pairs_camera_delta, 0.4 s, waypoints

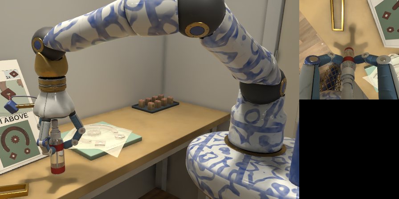R -224 120 690, -3 96 27, 16 -26 95, 28, tips 0 -24 132, 19 10 132, -18 10 132. Base. Camera 383, 3 -97 -26

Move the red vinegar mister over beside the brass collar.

position x=-9 y=+18 z=-15 rotation rx=-0.5 ry=+4.0 rz=+1.6 grip=-14 thumb thumb_x=+0 thumb_y=+3 thumb_z=-2 index index_x=-7 index_y=-3 index_z=-3 middle middle_x=+7 middle_y=-3 middle_z=-4 | base forward=+0 left=+0 turn_left=+0.0
